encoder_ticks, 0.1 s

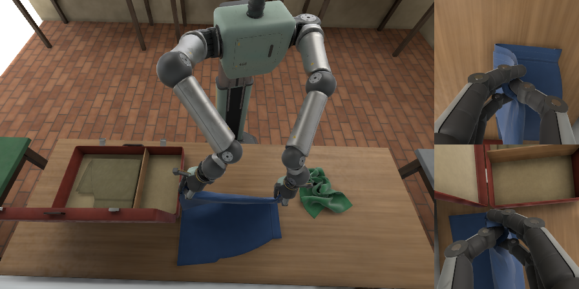R joints 120 22 -146 82 -79 21 -31, 575 -398 276, -12 -46 -88, -97 25 0, 0, tips 0 -12 141, 23 -15 138, 0 4 148, -23 -11 141. L joints 95 -12 -131 41 -63 35 -45, 660 -3 164, 0 0 -100, 97 -25 0, 1, tips 0 13 142, 23 15 138, 0 -6 148, -23 7 143. Torso joints 823. Base. Camera 889 -351 1100, -50 12 -86, 22 97 1
3408,2303,386,2981,1154,2282,1696,0,0,-12,141,23,-15,138,0,4,148,-23,-11,141,3134,1910,553,2510,1327,2443,1533,1,0,13,142,23,15,138,0,-6,148,-23,7,143,823,0,0,2048

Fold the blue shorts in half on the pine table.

3409,2304,387,2983,1154,2281,1698,0,0,8,129,23,-16,137,0,-18,136,-23,-16,138,3137,1918,561,2525,1326,2433,1537,0,0,-10,129,23,16,138,0,18,136,-23,16,137,823,0,0,2048
